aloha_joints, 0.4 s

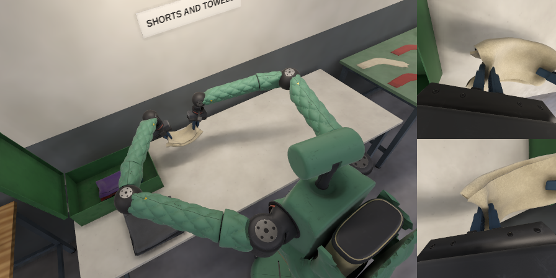R joints 103 21 -105 85 -72 65 -108, 870 82 230, 5 28 -96, 21 94 29, 10. L joints 98 44 -99 83 -70 80 24, 900 253 231, -5 -28 -96, -21 -94 28, 10. Torso joints 677. Base. Camera -126 508 1317, 59 -30 -75, -56 -82 -11
[1.710, 0.763, -1.721, 1.447, -1.219, 1.389, 0.424, 0.09, 1.790, 0.358, -1.830, 1.479, -1.255, 1.131, -1.878, 0.09, 0.677, 0.000, 0.000, 0.000]

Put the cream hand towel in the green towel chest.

[1.709, 0.764, -1.720, 1.447, -1.219, 1.388, 0.427, 0.05, 1.790, 0.358, -1.829, 1.478, -1.255, 1.131, -1.880, 0.05, 0.677, 0.019, 0.100, 0.016]
